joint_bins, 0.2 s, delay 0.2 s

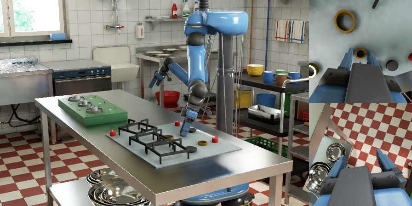R joints 26 -14 140 0 -91 0, 396 -368 35, 51 -25 -82, -43 -90 0, 94. L joints 92 43 62 21 -103 -81, 131 816 25, 34 4 -94, 11 -99 0, 45. Torso joints 610. Base. Camera 64 2862 650, 10 -97 -23, -99 -10 -1

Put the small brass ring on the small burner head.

128 128 128 128 128 128 255 128 127 129 128 127 128 0 128 128 128 128
